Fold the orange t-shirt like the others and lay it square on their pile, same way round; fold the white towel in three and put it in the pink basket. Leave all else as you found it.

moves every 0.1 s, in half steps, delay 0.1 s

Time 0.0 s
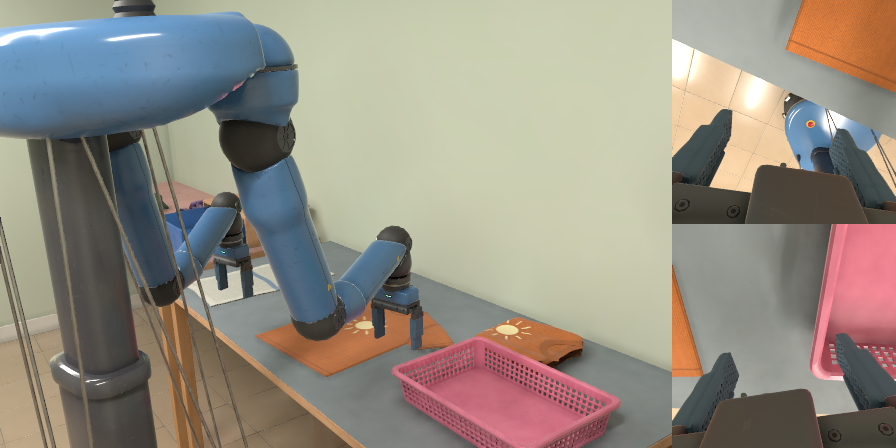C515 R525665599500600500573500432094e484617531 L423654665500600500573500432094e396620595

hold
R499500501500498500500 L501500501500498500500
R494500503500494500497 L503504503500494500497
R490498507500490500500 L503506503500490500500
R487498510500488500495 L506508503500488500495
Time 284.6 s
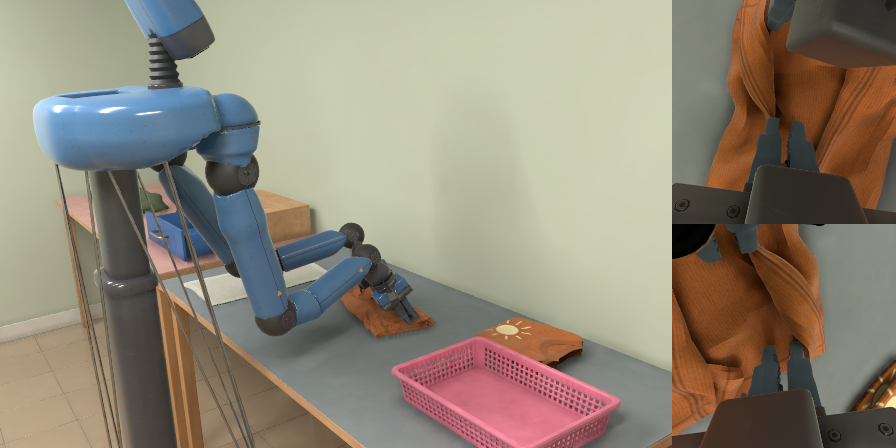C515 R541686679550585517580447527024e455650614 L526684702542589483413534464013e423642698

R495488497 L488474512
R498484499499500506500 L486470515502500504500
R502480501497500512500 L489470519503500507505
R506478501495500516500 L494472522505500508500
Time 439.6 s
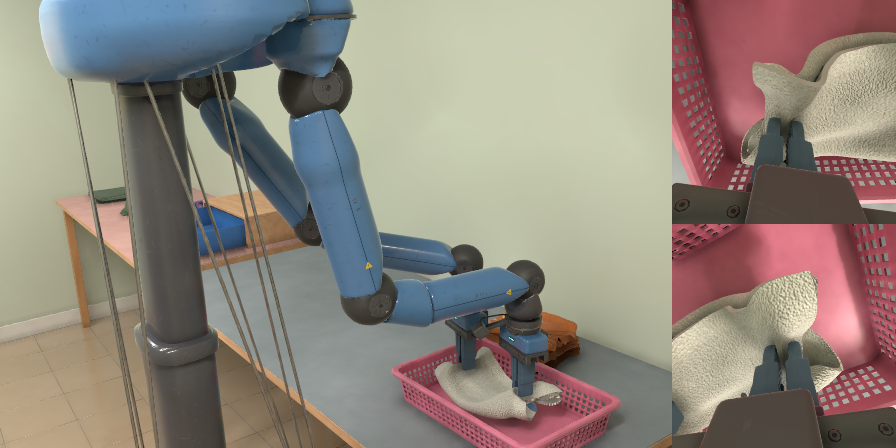C515 R581672547500600500532500405010e507604517 L559672576500600500533500405008e484590591

R498526499 L500528500
R498526499 L500526500
R500524500 L500522500
R500520500 L500522500
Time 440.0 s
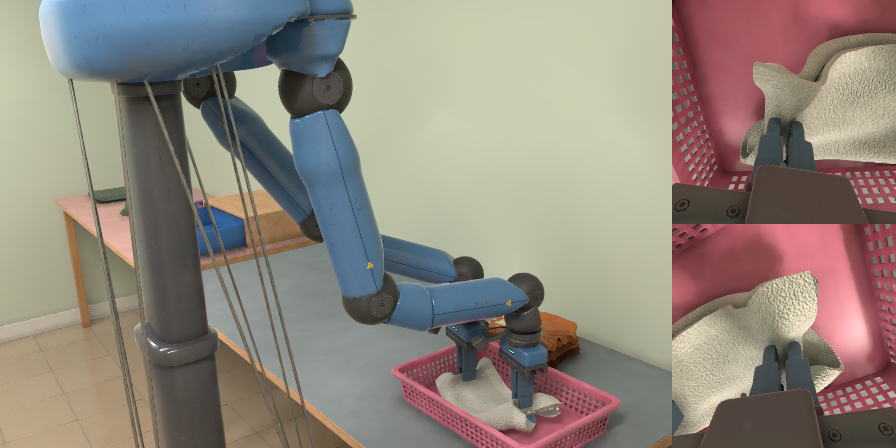C515 R581678547500600500532500405010e508604518 L559678576500600500533500405008e487587591

R500520500 L500520500
R501520498 L500520500
R501518498 L500518500
R500514500 L500514500
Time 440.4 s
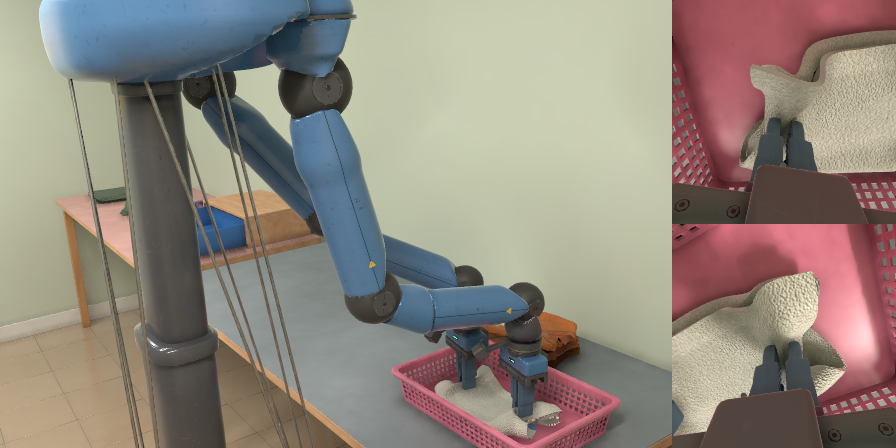C515 R581682546500600500532500405010e509604518 L559682576500600500533500405008e490585590

R500512500 L497512501
R498510499 L500508500
R500508500 L500508500
R500506500 L500506500
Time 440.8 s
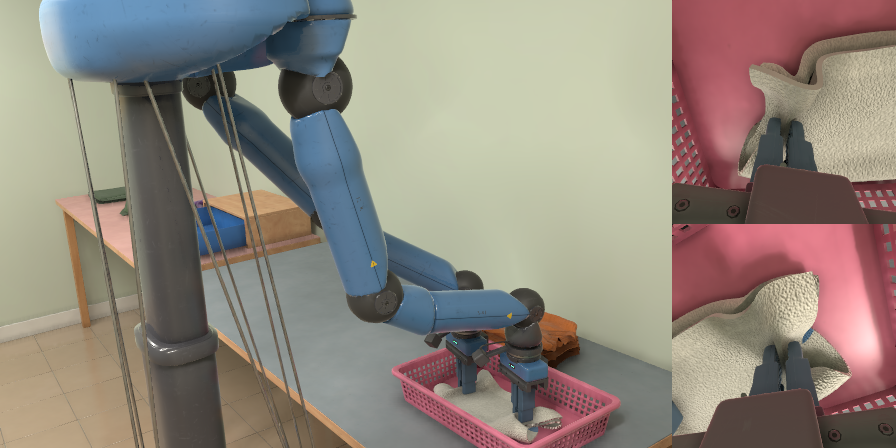C515 R581685546500600500532500405010e510604518 L559685576500600500533500405008e494582589

R498506499 L500504500
hold
hold
hold
L500502500
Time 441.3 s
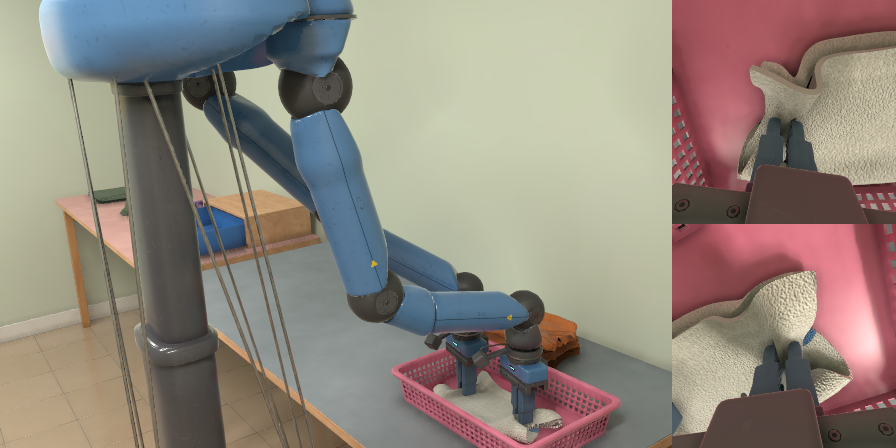C515 R581686546500600500532500405010e510604518 L559686576500600500533500405008e495581589

R500504500 L500506500
R500506500 L500508500
R500506500 L497506501
hold
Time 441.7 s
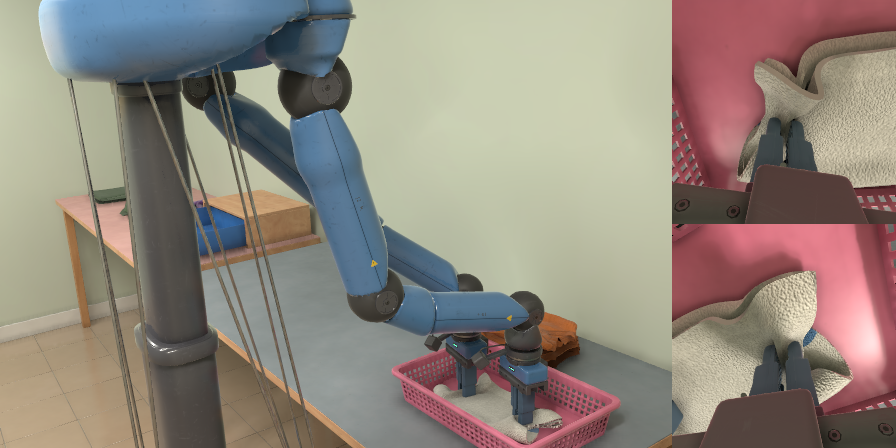C515 R581686546500600500532500405010e510604518 L559687576500600500533500405008e498577588

hold
hold
R500500500 L500500500
hold
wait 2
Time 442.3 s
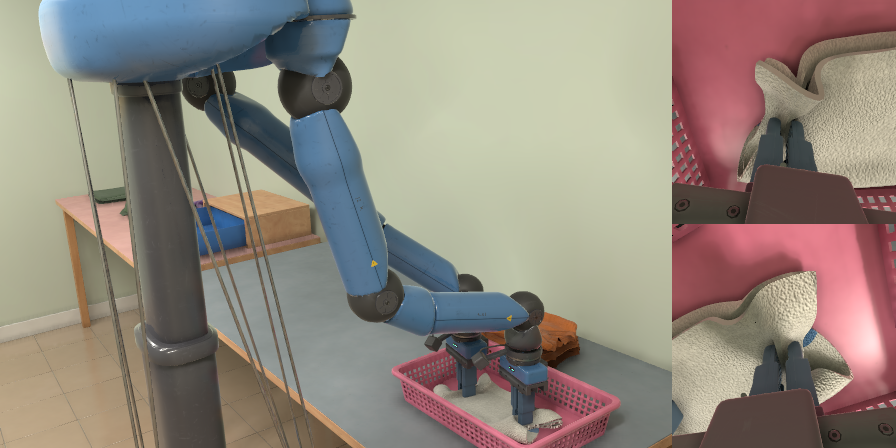C515 R581686546500600500532500405010e510604518 L559686576500600500533500405008e498576588

R500502500500500500510 L500500500500500500510
R500502500500500500506 L500500500500500500507
hold
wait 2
R500500500500500500497
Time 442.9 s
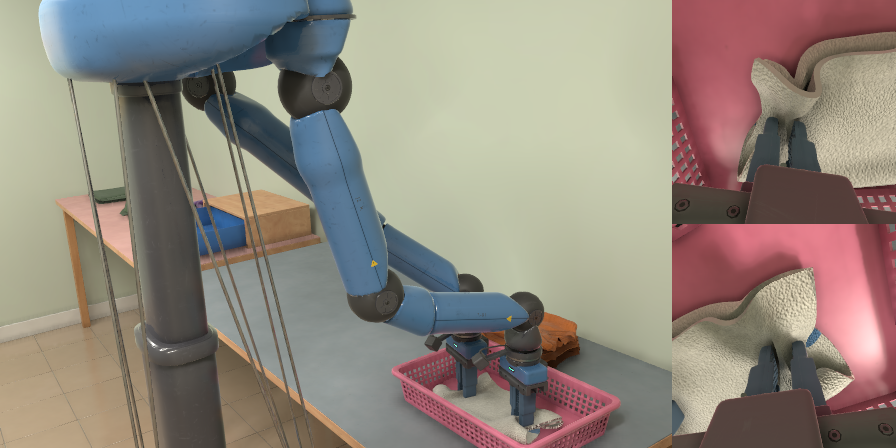C515 R581686546500600500532500405016e510604518 L559686576500600500532500405016e499576588

hold
hold
R502500501500500500507 L500502500500500500506
R501502498 L498504503
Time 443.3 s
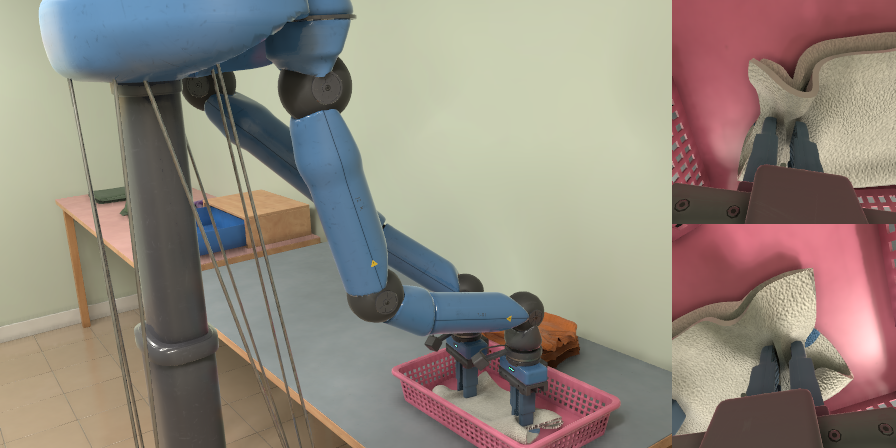C515 R581686546500600500532500405015e510604518 L559686576500600500533500405015e498577588

R501504494500500500514 L497504505500500500512
R502504492 L496504507
R502502492500500500520 L496504507500500500507
R502502492 L495504509
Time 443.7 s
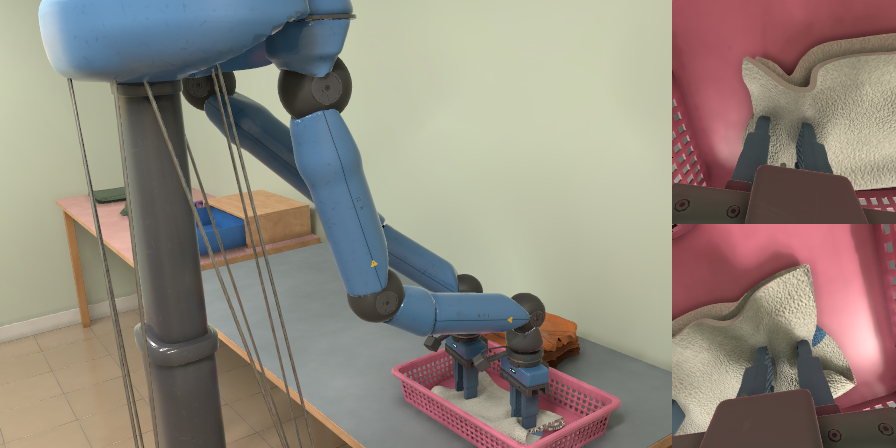C515 R581687545500600500532500405033e510604518 L558687577500600500533500405033e498577589

R502502492500500500507 L497502510500500500507
R502502492 L495504509
R502502492500500500506 L496504507500500500507
R502502492 L495504509
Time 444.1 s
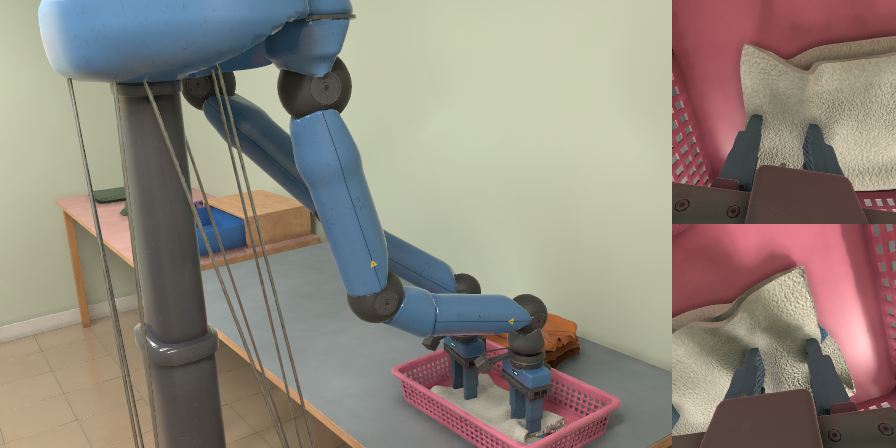C515 R582687543500600500532500405047e510604518 L558687579500600500533500406047e494581590

R501502494500500500507 L495502509500500500506
R502502492 L497502510
R502502492500500500506 L498502508500500500507
R504500493 L495502509
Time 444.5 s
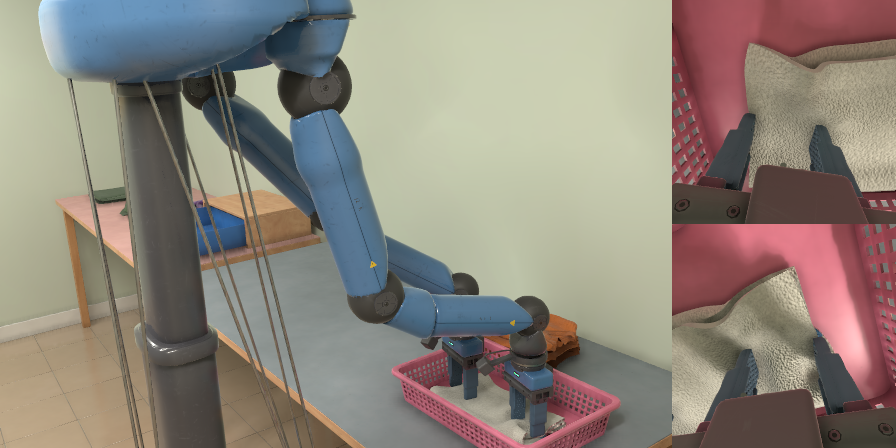C515 R582687542500600500532500405059e510604517 L557687580501600500533500406059e492583591

R503500495 L496502507
R502500492 L497502510
R502502492 L497502510
hold
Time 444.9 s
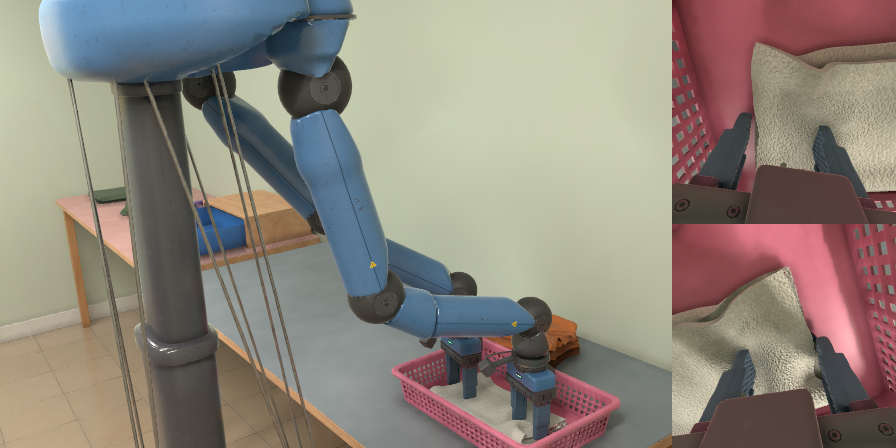C515 R583687540500600501532500405060e510604517 L557687582501600499533499406060e490585593

R501500498
hold
hold
R500496500 L499496502
R500490500 L499488502502502501500
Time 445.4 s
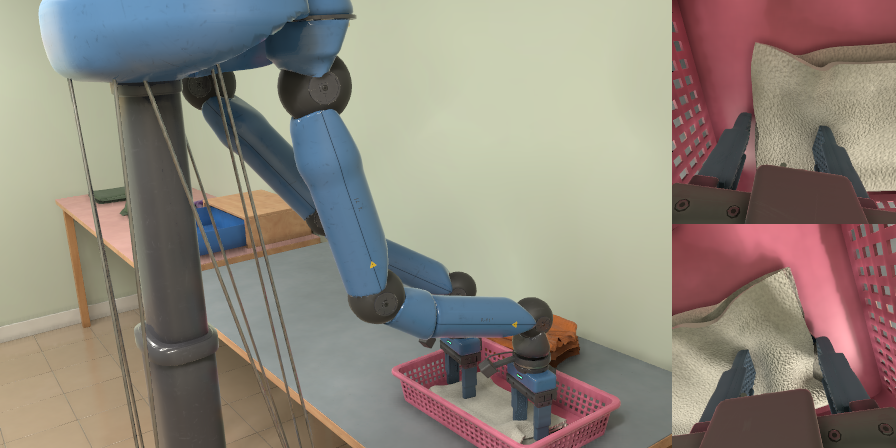C515 R583687540500600501532500405060e510604517 L557687582501600499533499406060e489586593

R500482500497498501500 L499480502
R500476500 L498474499501502503500
R499472502 L498470499
R498470499 L498468499502500501500
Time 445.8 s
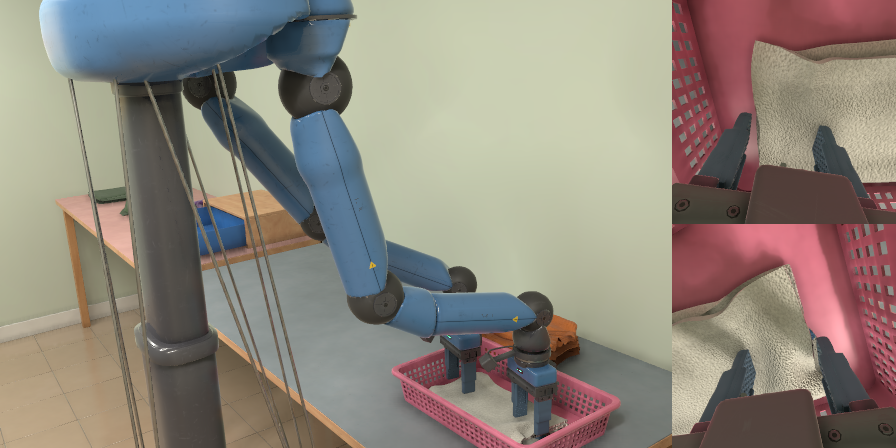C515 R583682540500600499533499406060e509604517 L557682583499600500532500405060e485589593

R497468498 L495466497
R493466496 L494464494
R491464495 L491464495
R491462495 L491464495
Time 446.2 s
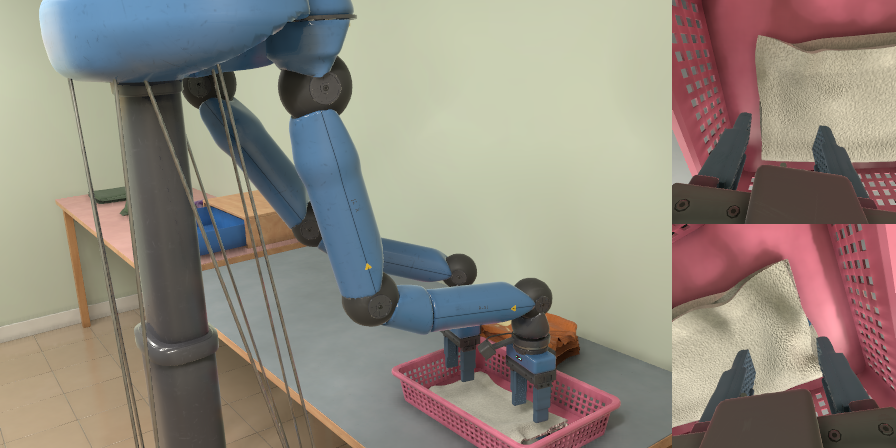C515 R582676540500600499533499406060e507605516 L556676582499600501532501405060e481592594

R493470496 L493472496
R495480497 L493480496
R497490498
hold
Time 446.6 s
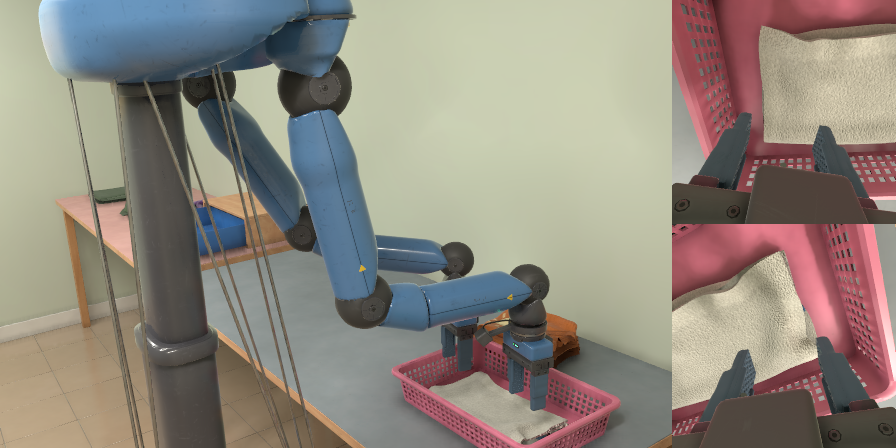C515 R581669539500600499533499406060e505605515 L554669581499600501532501405060e477594594

hold
hold
R500498500 L500494500
R500494500500500500503 L497490501501500498503
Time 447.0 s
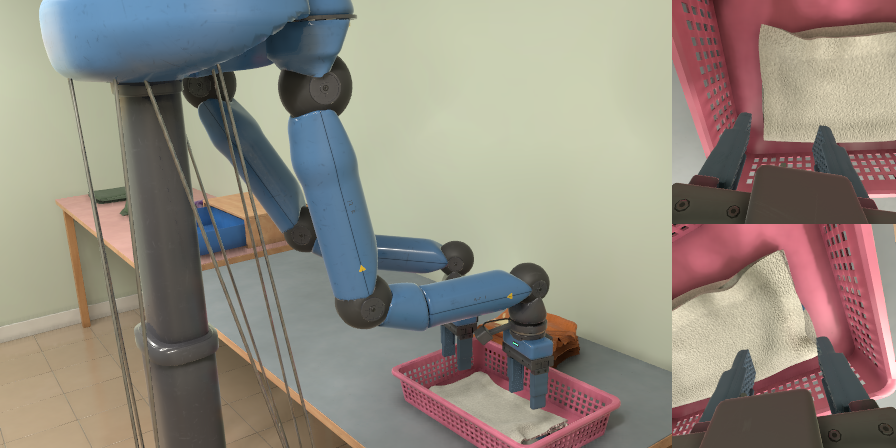C515 R581669539500600499533499406060e505605515 L554669581499600501532501405060e477594594

R498492499501500498500 L496486500
R498490499 L494482499502500497506
R498488499502500497500 L493480500500500496500
R500486500502498497506 L492476502500500496503
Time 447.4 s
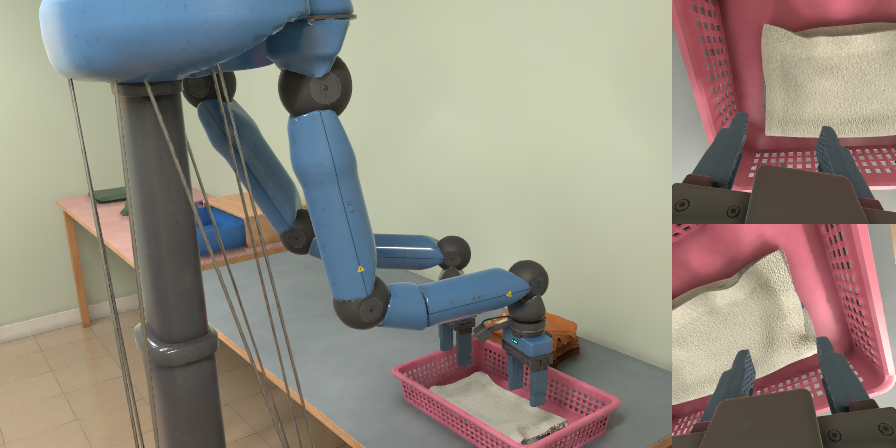C515 R581667538502600500533500406063e503605515 L553665581502600502532501405066e474596594

R500484500502498497500 L489472503503500495500
R500482500502500497500 L486470503503500495504
R498482499503500495500 L487470506503500495500
R498480499503498495505 L485470510504498493503
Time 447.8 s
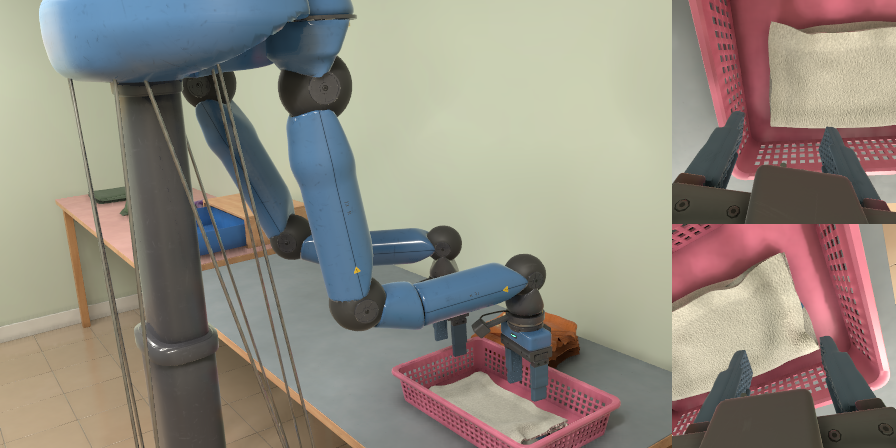C515 R581664538505600502534501406066e501606514 L551659582506600504532501405073e469598595

R499478497505498496500 L483474513504498493500
R499476497505498496500 L483478513502500492500
R498478499503498495500 L482480517501500494500
R498480499503500495505 L480480521501500494504
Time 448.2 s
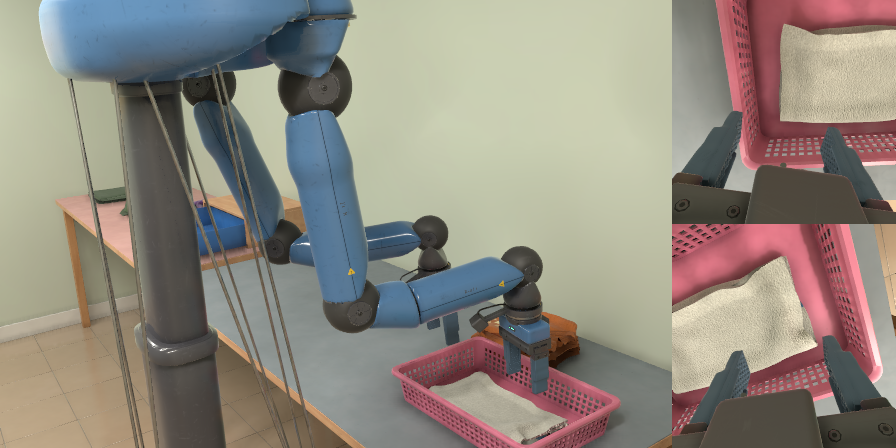C515 R580659538508600505535502406071e499606513 L547654585511599506533502406076e462601596

R498478499503498495500 L478480522501500494500
R498478499503498495500 L474482524503500495500
R499478497504498493500 L472482527504500493500
R499478497502496492504 L470482531502500492503
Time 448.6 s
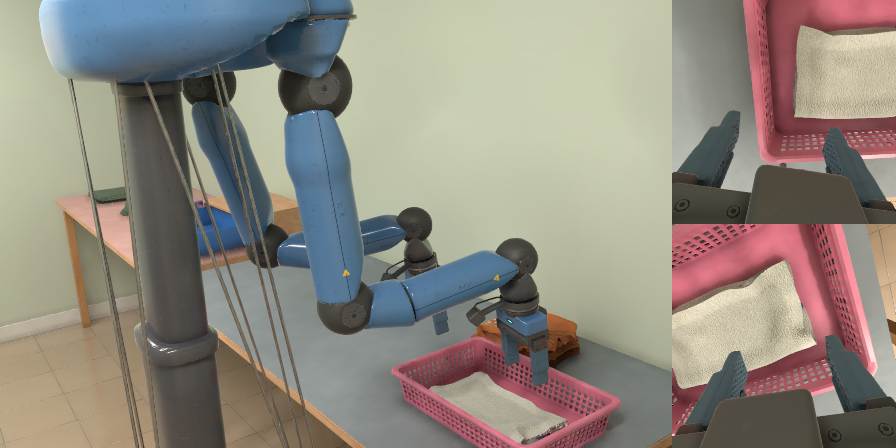C515 R580654538512599508536503407076e496606512 L541649590516598507533502405080e454604598

R499478497502496492500 L469484532501500494500
R499478497505496491503 L465484535501500494500
R499478497505496491500 L463486538501500494500
R499480497502496492500 L462486540501500494504
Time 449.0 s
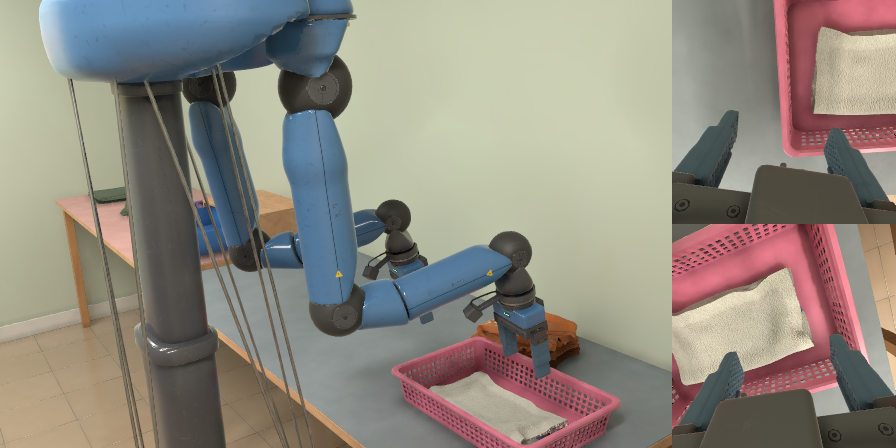C515 R580649537518598512540504408083e493606511 L534646598521597508533501405083e443606600

R499480497502496492500 L460486543501500494500
R499478497505498491504 L459488545503500495500
R499478497505498491500 L457490549504500493500
R498478496504496493500 L453490551502500492503
